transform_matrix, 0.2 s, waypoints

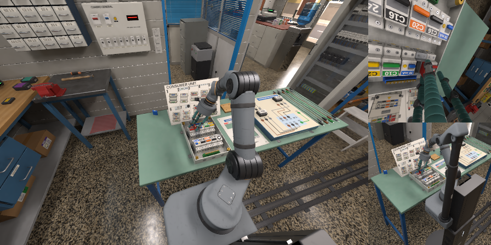R 526 -87 96, 2 40 -92, -85 49 19, 44. Base. Camera 13 145 736, 65 -21 -73, -30 -95 0
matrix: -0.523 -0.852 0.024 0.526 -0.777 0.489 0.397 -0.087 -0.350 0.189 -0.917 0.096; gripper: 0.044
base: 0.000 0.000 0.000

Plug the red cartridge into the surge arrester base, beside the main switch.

matrix: -0.521 -0.853 0.024 0.527 -0.777 0.486 0.400 -0.086 -0.353 0.190 -0.916 0.086; gripper: 0.031
